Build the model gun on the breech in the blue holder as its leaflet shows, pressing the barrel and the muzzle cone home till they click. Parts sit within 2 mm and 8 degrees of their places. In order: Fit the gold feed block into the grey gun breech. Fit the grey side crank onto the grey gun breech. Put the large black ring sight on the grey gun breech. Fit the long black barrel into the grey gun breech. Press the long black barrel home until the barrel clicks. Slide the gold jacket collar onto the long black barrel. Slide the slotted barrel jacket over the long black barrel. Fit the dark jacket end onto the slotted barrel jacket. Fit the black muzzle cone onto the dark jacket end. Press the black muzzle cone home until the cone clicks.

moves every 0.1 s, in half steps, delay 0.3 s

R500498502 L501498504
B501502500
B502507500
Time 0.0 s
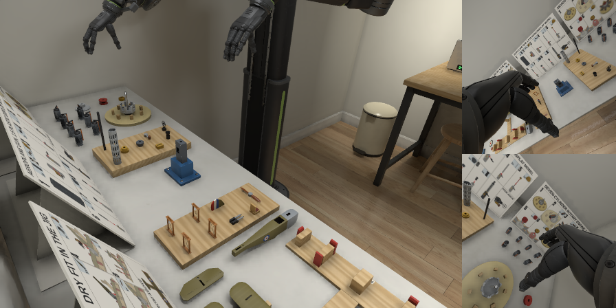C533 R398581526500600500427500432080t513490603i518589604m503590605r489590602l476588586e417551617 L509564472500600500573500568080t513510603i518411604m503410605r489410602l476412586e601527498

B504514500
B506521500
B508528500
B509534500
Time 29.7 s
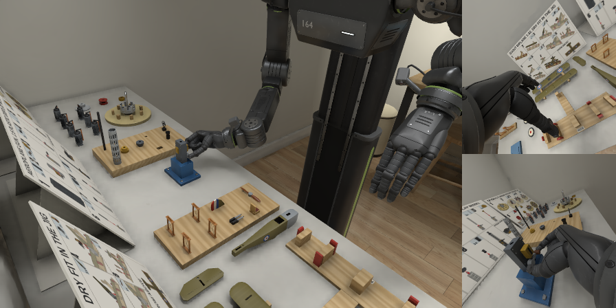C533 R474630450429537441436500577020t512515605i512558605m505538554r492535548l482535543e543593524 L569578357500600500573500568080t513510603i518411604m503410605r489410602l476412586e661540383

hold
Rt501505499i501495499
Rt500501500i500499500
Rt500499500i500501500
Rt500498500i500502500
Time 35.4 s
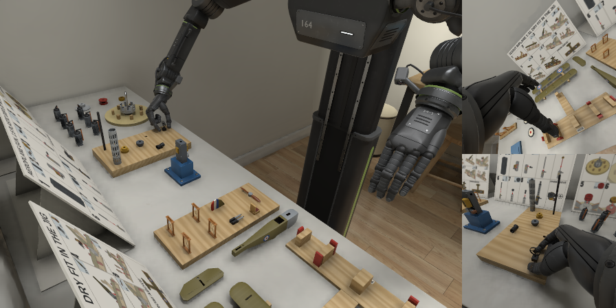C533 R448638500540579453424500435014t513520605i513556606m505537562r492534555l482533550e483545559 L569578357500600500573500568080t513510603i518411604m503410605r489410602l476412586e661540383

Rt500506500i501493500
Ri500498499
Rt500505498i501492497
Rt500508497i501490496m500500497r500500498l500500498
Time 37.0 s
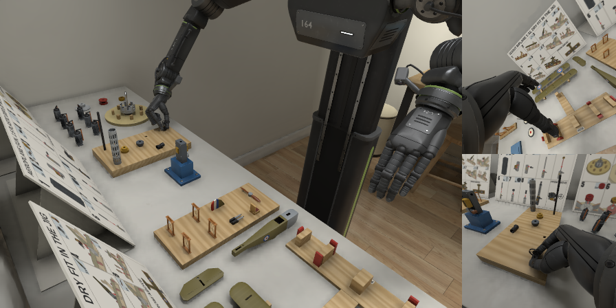C533 R447638500540579453424500435003t513526605i514546606m505537556r492534550l482534545e483545559 L569578357500600500573500568080t513510603i518411604m503410605r489410602l476412586e661540383

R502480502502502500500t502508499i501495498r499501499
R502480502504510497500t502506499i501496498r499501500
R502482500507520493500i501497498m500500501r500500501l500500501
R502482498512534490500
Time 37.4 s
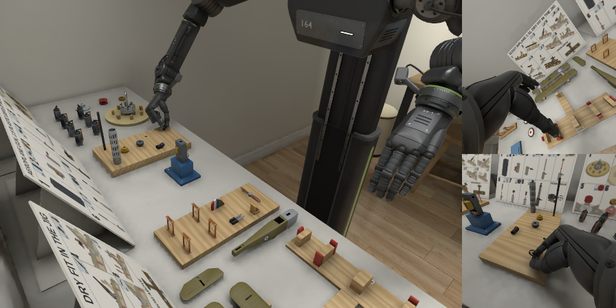C533 R447636500540579453424500435003t512526605i514545606m505537556r492534549l482534545e483543560 L569578357500600500573500568080t513510603i518411604m503410605r489410602l476412586e661540383

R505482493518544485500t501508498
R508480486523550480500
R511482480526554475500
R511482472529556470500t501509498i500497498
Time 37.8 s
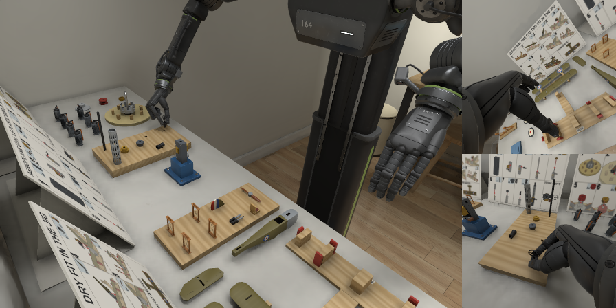C533 R447633500538579452418505444004t513524605i514545606m505537556r492535550l482534545e482538562 L569578357500600500573500568080t513510603i518411604m503410605r489410602l476412586e661540383

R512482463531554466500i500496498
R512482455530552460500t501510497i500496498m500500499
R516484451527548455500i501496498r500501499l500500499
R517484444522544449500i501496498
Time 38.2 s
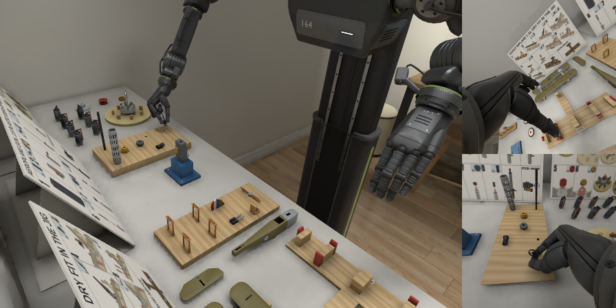C533 R448630496533582453406524475004t513524605i514545606m505537556r492535550l482534546e482533563 L569578357500600500573500568080t513510603i518411604m503410605r489410602l476412586e661540383

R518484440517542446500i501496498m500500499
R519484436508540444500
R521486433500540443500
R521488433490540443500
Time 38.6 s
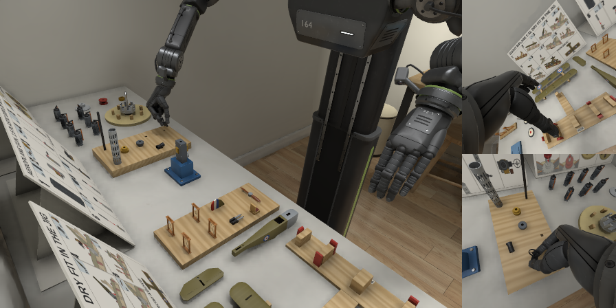C533 R450627488541580455414550510003t513525605i514545606m505537556r492535549l482534545e480537560 L569578357500600500573500568080t513510603i518411604m503410605r489410602l476412586e661540383

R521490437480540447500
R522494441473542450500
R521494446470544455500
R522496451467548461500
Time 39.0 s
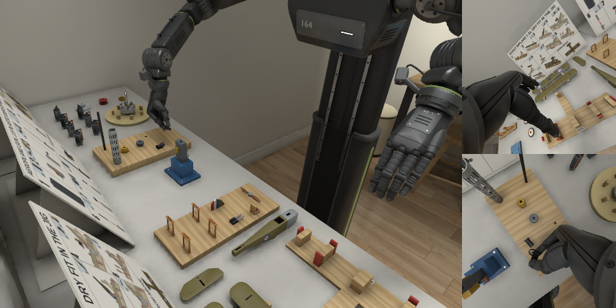C533 R454624476553564444441575530003t513525605i514545606m505537555r492536549l482534545e479547553 L569578357500600500573500568080t513510603i518411604m503410605r489410602l476412586e661540383

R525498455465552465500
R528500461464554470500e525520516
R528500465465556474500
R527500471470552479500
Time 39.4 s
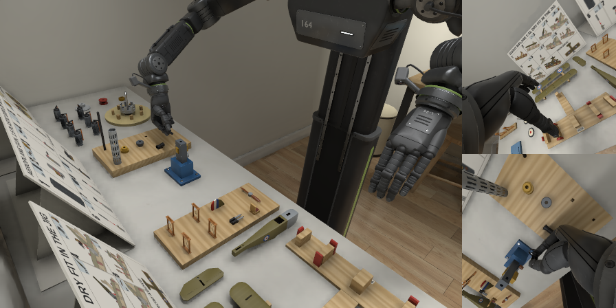C533 R458623464550536421474593526003t513525605i514545606m505537555r492536549l482534545e480553551 L569578357500600500573500568080t513510603i518411604m503410605r489410602l476412586e661540383

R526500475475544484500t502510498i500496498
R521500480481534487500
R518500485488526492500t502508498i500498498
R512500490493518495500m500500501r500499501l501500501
